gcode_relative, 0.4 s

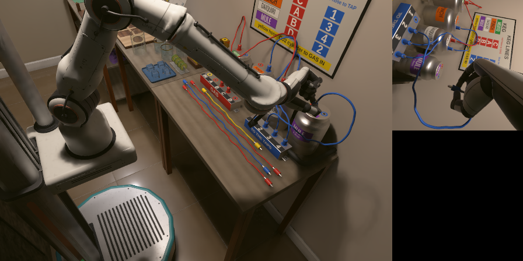R 754 -343 322, 74 -51 -43, 59 81 4, 2, tips 24 49 154, 26 80 156, 9 64 89, -14 61 79, -31 60 72. Base. Camera 69 -696 866, 36 59 -72, 87 -50 2

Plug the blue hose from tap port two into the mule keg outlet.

G91 G1 X101.8 Y13.4 Z-4.8 A-3.2 B-3.9 C5.2 S0.0
